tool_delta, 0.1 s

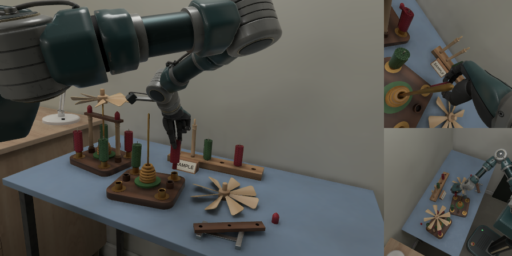R -36 298 844, 17 99 -2, 16 -1 99, 15, tips 15 32 123, 24 62 125, 6 63 124, -10 42 56, -22 42 51. Base. Camera 1248, 2 28 96, 100 -6 0

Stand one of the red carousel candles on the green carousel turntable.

R501500506500500500485t503524490i498487495m499490495r500500501l501499501 B500500500
